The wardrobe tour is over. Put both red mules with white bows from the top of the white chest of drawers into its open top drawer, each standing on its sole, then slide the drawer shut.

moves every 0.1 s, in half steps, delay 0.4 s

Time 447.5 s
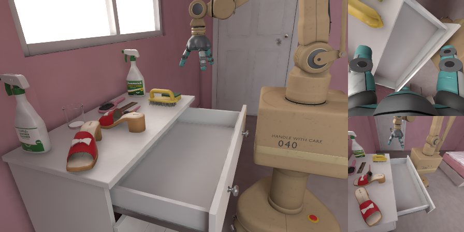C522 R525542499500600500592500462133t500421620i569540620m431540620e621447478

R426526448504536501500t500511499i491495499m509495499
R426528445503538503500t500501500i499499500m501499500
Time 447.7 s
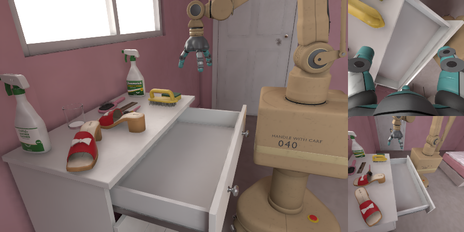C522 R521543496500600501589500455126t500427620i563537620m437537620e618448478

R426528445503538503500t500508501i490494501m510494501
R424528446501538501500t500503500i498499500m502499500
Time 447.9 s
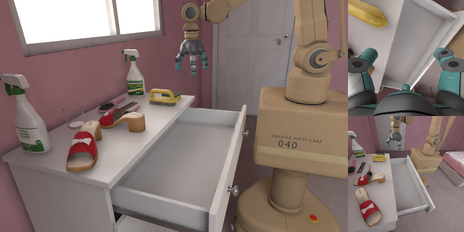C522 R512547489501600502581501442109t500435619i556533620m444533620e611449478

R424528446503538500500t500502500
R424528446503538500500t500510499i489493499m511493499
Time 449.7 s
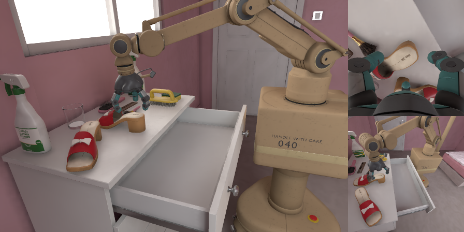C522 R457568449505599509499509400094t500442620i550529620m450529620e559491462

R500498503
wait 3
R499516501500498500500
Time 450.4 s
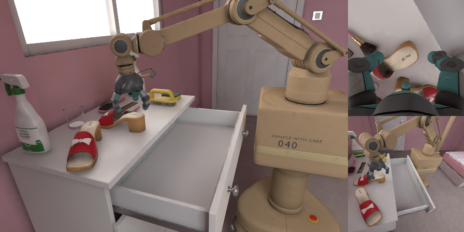C522 R457568450505599509499509400094t500442620i550529620m450529620e559490462

R499558504500498500500
R502556504
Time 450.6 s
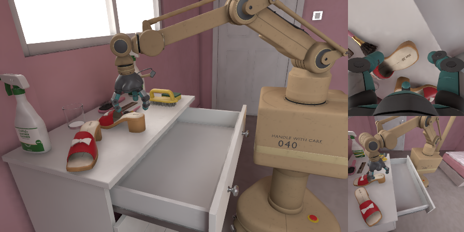C522 R457570450504599509500509400094t500442620i550529620m450529620e559491462

R500550503
R502542504
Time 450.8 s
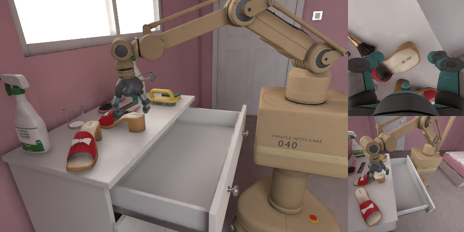C522 R457576451504599509501509400094t500442620i550529620m450529620e558493462

R501532501
R501518501
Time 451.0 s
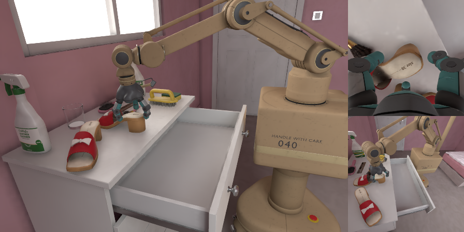C522 R457580451504599509501509400094t500442620i550529620m450529620e556495462

hold
hold
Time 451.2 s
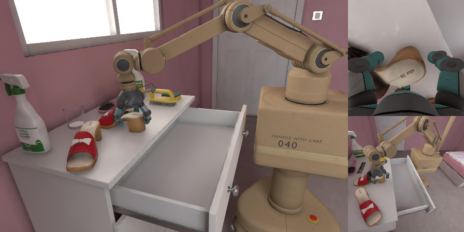C522 R457585451504599509501509400094t500442620i550529620m450529620e555497462

hold
Rt500504500i497498500m503498500
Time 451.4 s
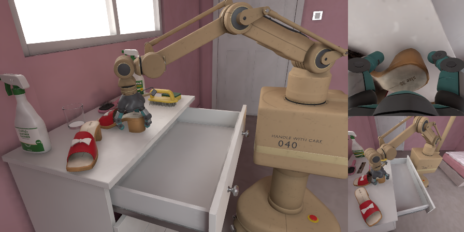C522 R457587451504599509501509400094t500442620i550529620m450529620e555498462

Rt500507500i494497500m506497500
Rt500510500i491495500m509495500
Rt500511500i490494500m510494500
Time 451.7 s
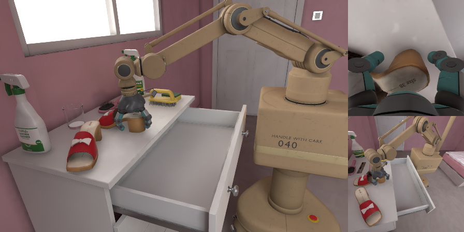C522 R457587451504599509501509400094t500442620i550529620m450529620e555498462

Rt500511500i490494500m510494500
Rt500512500i489494500m511494500
Rt500512500i501501500m511494500
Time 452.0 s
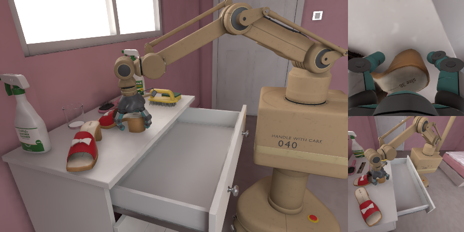C522 R457587451504599509501509400084t500448620i545526620m455526620e555498462

Rt500503499i495497498m505497498
Rt500511495i483490493m515491493
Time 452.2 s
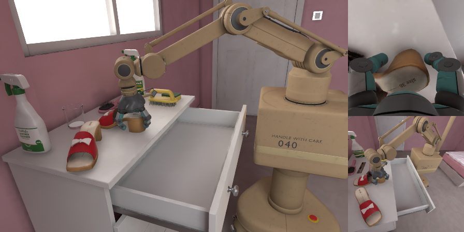C522 R457587451504599509501509400074t500453620i541524620m459524620e555498462

Rt500517491i472484485m523487486
R503486500t500519490i471483483m525486484
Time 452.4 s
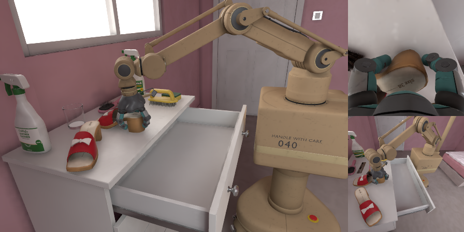C522 R457587451504599509501509400065t500459621i539523621m463521621e555498462

R506466500t500518491i472484484m524487485
R510440501499506501500
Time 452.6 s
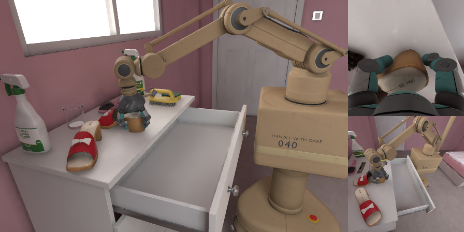C522 R457587451504599510501509400064t500460620i540523620m464521620e555498462

R514418502499518501500i474485486m523487487
R530418503501528501500
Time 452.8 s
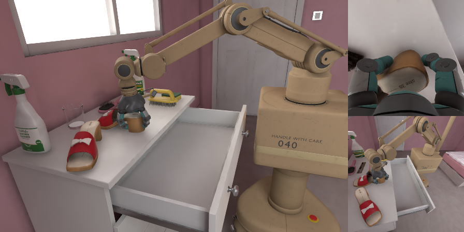C522 R457587451504599510501509400061t500461619i538522619m466520619e555498462

R552436502501532501500
R572458501501534501500
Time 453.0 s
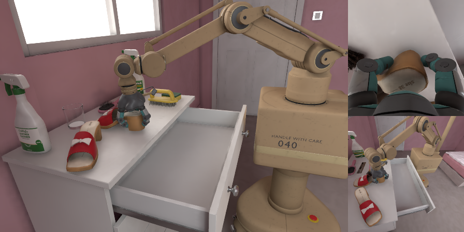C522 R457583451505599509501509400059t500462618i537521619m466520619e557495462

R585476505500536500500i476486487m524487486
R594490505500538500500
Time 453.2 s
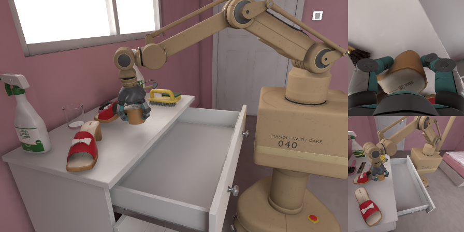C522 R459574452505600508493509401058t500462618i536521618m466520619e560489463

R601496503500538500500
R606498503500536500500
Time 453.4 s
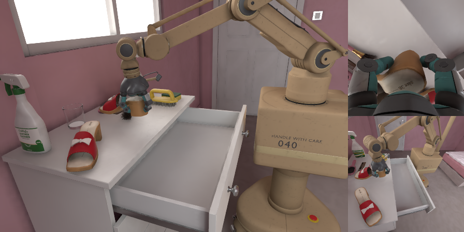C522 R467568452506599508478509403058t500462618i535520618m466520619e565481463

R606498506500536500500
R606498506500536500500
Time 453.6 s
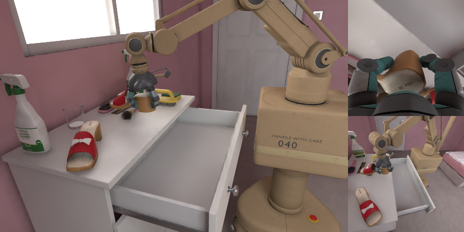C522 R474567452507599507468509406057t500463618i535520618m466520619e571474464

R605498504501536499500
R598506503501536499500
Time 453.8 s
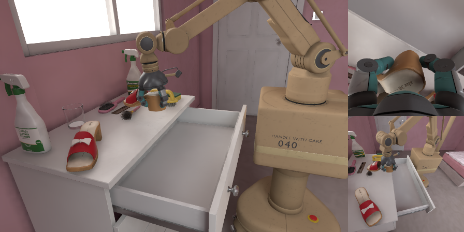C522 R485567452508600506456509411057t500463618i534520618m466520619e578468465

R585516505501536499500
R565532506500536500500
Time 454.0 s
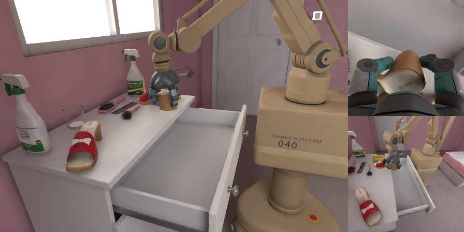C522 R496567453508600505444508417057t500463618i534520618m466520619e585462466

R543550507500536500500
R519570506501536499500
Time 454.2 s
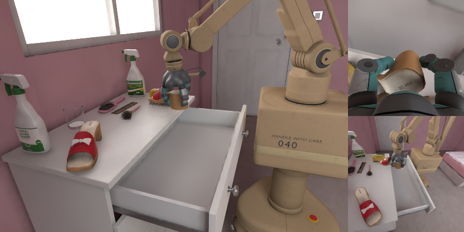C522 R509568453509600503432509428057t500463618i534520618m466520619e591458467

R500586506501536499500
R489594506503536500500
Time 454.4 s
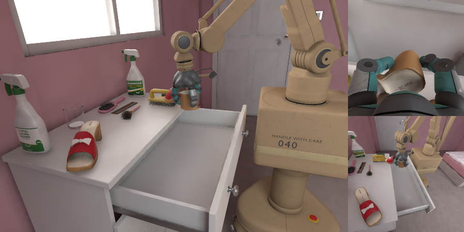C522 R517571454510600502423509437057t500463618i534520618m466520619e594457467

R485592508501534501500
R486580506500530500500i477488488m524488486
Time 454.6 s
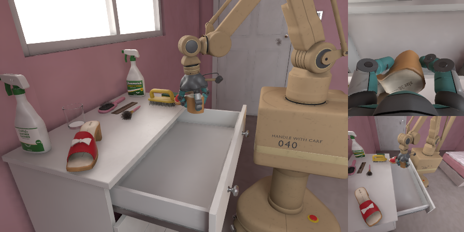C522 R519576455510600501417508445057t500463618i534520618m466520619e590459467

R489562506500524500500
R493540505501516499500
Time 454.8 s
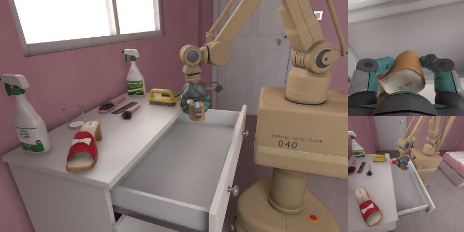C522 R518588455510599499409509460057t500463618i534520618m466520619e583464467

hold
R500502500i477488488m524488486
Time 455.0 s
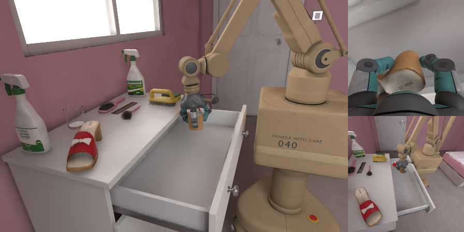C522 R517595456509600498406508468057t500463618i534520618m466520619e576469466

Ri477488488m524488486
Ri477488488m524488486
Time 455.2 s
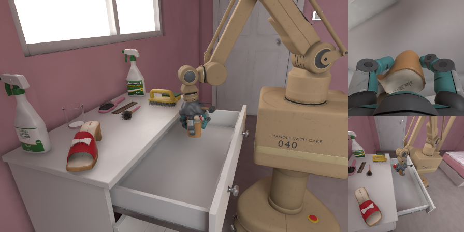C522 R516602456510599497403509476057t500463618i534520618m466520619e572473466

R500508500503500500500i477488488m524488486
R500528500i477488488m524488486
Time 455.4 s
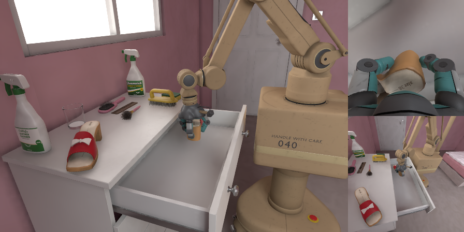C522 R515603457510599497403509477057t500463618i534520618m466520619e572473466

R501548499506502500500i477488488m524488486
R503564500i477488488m524488486
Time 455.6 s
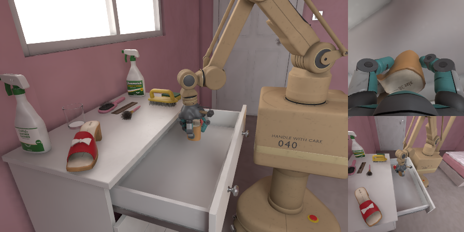C522 R516603456510599497403509477057t500463618i534520618m466520619e572473466

R503564500503502500500i477488488m524488486
R500558500503502500500i477488488m524488486
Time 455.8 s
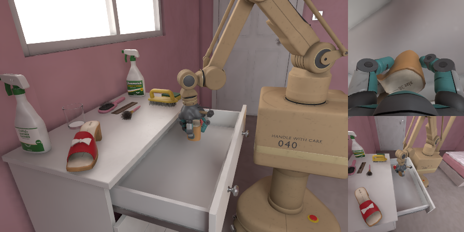C522 R516605456510599498403509477057t500463618i534520618m466520619e570475466

R500544500i477488488m524488485
R500532500i477489488m524488485
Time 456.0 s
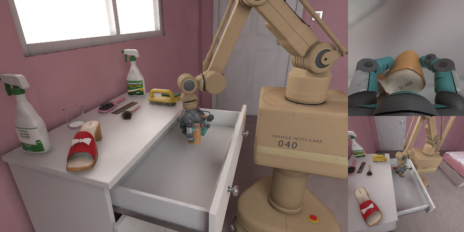C522 R516611456510599499403510478057t500463618i534520618m466520619e566480465

R500520500i477489488m524488485
Ri477489489m524488486
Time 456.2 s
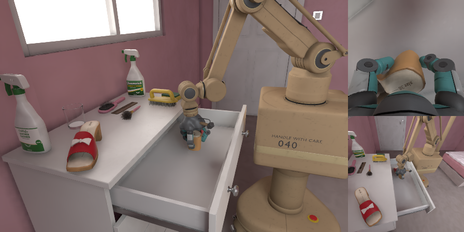C522 R516618456510600499403509479057t500463618i534520618m466520619e562485464

Ri477489488m524488486
Ri477489488m524488486
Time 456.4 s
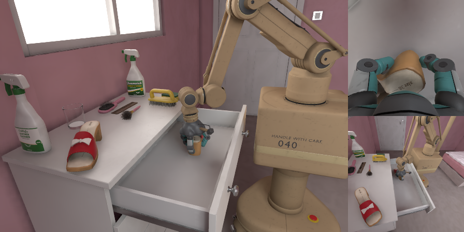C522 R516622456510600500403510479057t500463618i534520618m466520618e560489464

Ri477489488m524488486
R500500500t500508497i487494496m513493495
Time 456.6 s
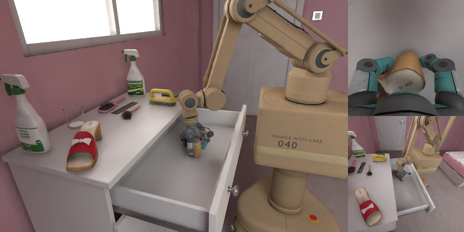C522 R516624456510600500403510479057t500463618i534520618m466520618e559490463

Rt500499500i499500500m501500500
Ri499500500m501500500
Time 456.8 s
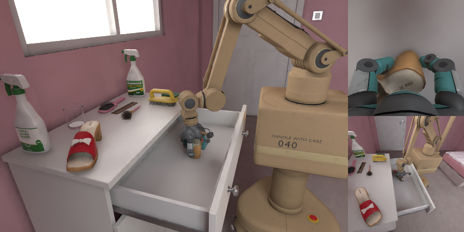C522 R516624456510599500403510479057t500463618i534520618m466520618e559490463

Ri500500499m500500499
Rt500500499
Ri500500499m500500499
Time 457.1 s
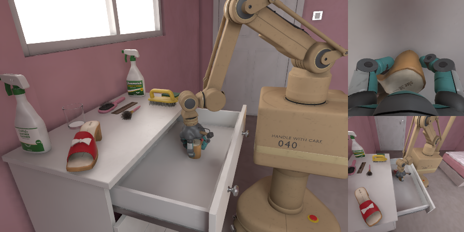C522 R516624456510599500403510479060t500461618i535520619m465520619e559490463

Rt500495500i503502500m497502500
Rt500489501i508505501m492505501
Rt500485501i512507501m487507501
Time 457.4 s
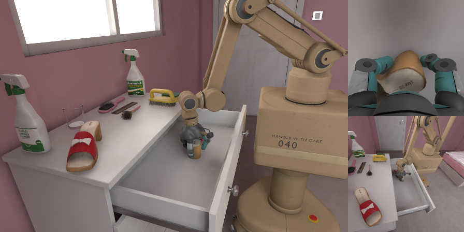C522 R516624456510599500403510479062t500460618i537521618m464521619e559490463

Rt500486501i512507501m486508500
Rt500490501m491505500
Ri504502500
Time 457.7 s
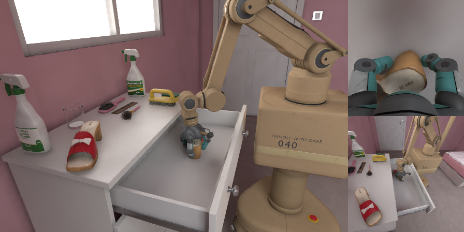C522 R516624456510599500403510479066t500458618i538522618m462522619e559490463

Rt500498500
hold
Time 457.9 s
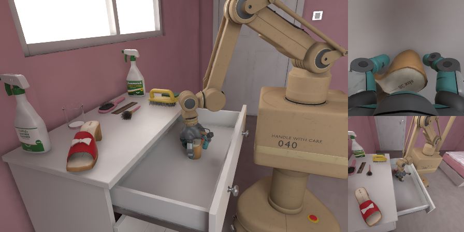C522 R516624456510599500403510479083t500448619i545526619m455526620e559490463

R500488500
R500466500
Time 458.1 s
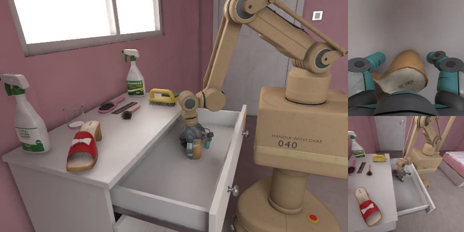C522 R516624456510599500403510479095t500442620i550529620m450529619e559490463

R499446501
R497432500499498501500
R497420500500492503500
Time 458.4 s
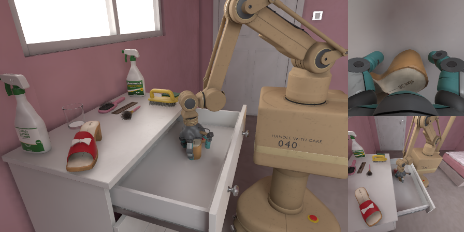C522 R516624456510599500403510479096t500441619i550529620m449529619e560489463

R500408500502484507500
R500398500503476508500
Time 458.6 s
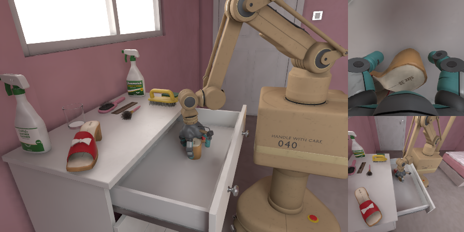C522 R516618456510599500403510479096t500441619i550529620m449529619e562485464

R501394499503472511500
R496392499505470513500
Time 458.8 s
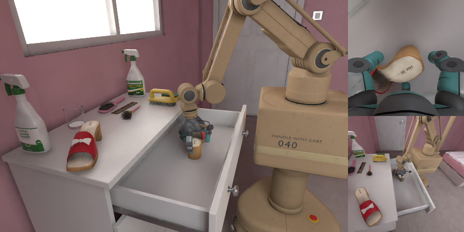C522 R515612456510600500403509478096t500441619i550529620m449529619e567478465

R484394496505470513500
R466404493505468513500
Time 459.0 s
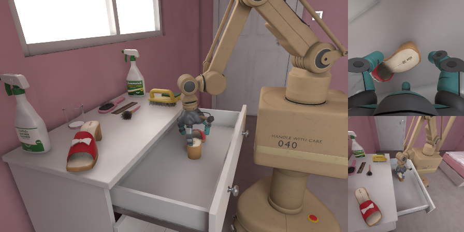C522 R515602456507600502404507472096t500441619i550529620m449529619e574471465

R446420488503466514500
R427438482503466514500
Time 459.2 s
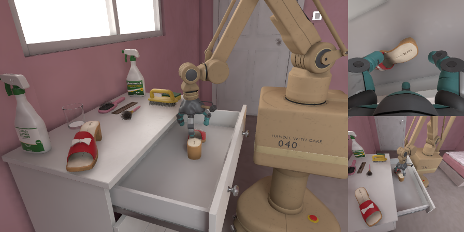C522 R515591456503600503408504462096t500441619i550529620m449529619e583463466

R414456478505466515500
R404474477506466514500
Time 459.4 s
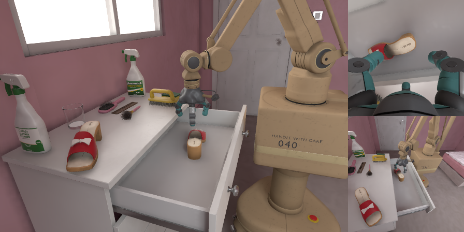C522 R512578456497600506414500449096t500441619i550529620m449529619e590459466

R397486476505468513500
R393494474503470514500
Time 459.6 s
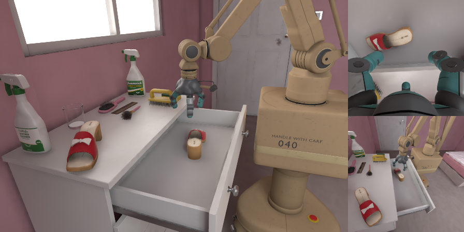C522 R507573454493600506419498442096t500441619i550529620m449529619e592458466

R393498474503472514500
R393500474505472513500
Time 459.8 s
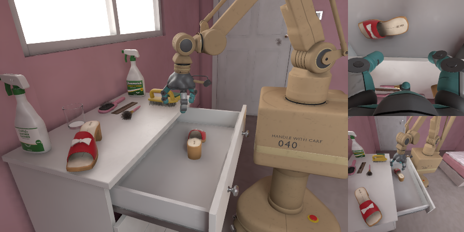C522 R495568451487599507429495430097t500441619i550529620m449529619e589459465

R390500475503472511500
R390502475502472513500
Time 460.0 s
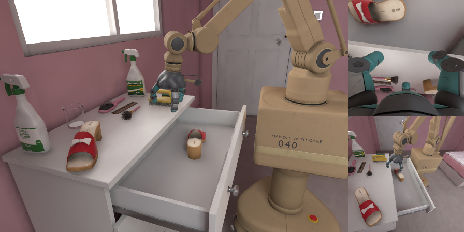C522 R487567450483598507435494424097t500441619i550529620m449529619e584463464

R393502474503472514500
R391502473505472513500
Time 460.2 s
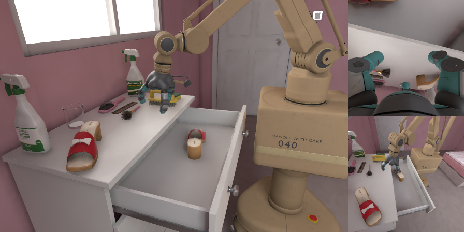C522 R476567447478597506443492418097t500441619i550529620m449529619e578468463

R391502473505470513500
R394502476502472513500
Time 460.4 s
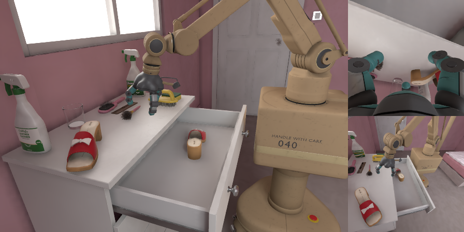C522 R465567444475597505452492413097t500441619i550529620m449529619e573473461

R401500477502474513500
R417502481503478511500
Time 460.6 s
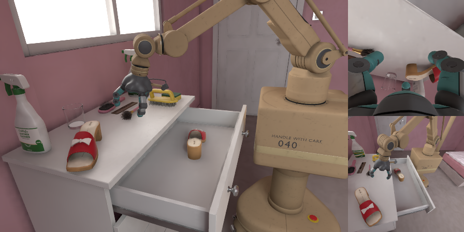C522 R454567442470595503461491408097t500441619i550529620m449529619e567480460

R434502486503484508500
R457502490500490506500
